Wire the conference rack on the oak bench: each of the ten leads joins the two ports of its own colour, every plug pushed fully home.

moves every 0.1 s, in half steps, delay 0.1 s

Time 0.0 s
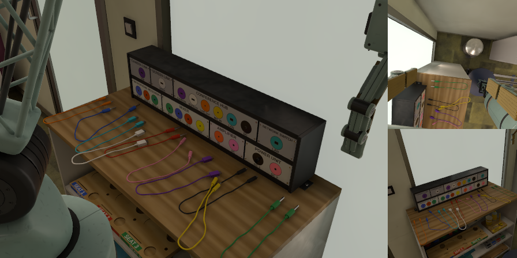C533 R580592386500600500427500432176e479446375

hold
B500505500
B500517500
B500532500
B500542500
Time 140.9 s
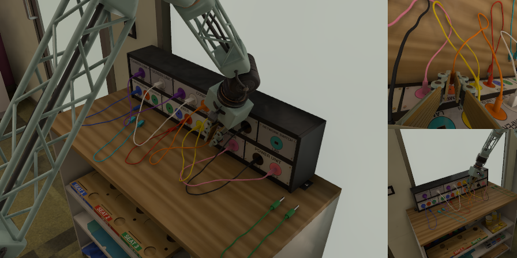C533 R513682510480590539437458565011e472519421

hold
hold
R504502504500502500500
R507502507
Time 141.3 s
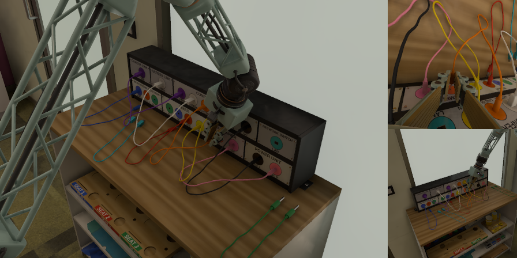C533 R513682510480590539437458565011e471519421

R507502507
R507500507
R511500511502502498500
R515500513
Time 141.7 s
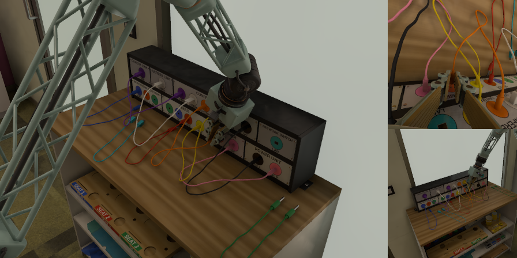C533 R514682511480590539438458566011e472520422

R518500516504502496500
R522500520
R524500524506504495500
R529500527505504493500
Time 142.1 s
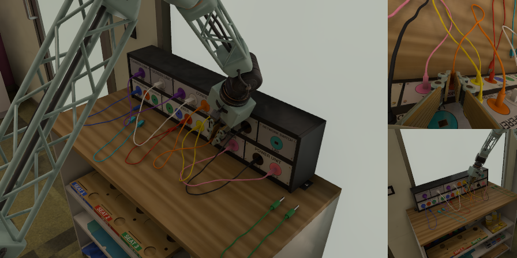C533 R515682513481590539438458566011e473521423

R529500527
hold
R511502511506502495500
R500502500502500500500
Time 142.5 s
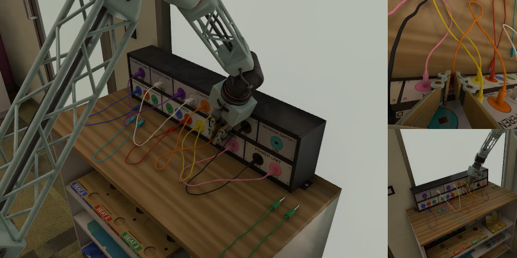C533 R516682513481590539438458566011e473522424

R498500498
hold
R500500498
hold
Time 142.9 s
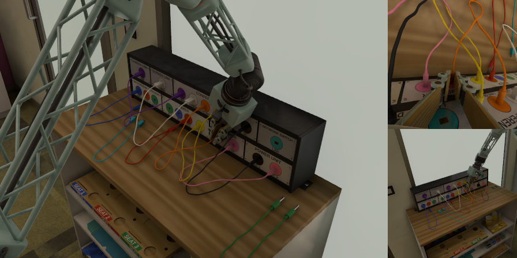C533 R516682513481590539438458566011e473521423

R500500498500500500510
hold
hold
hold
R500500500
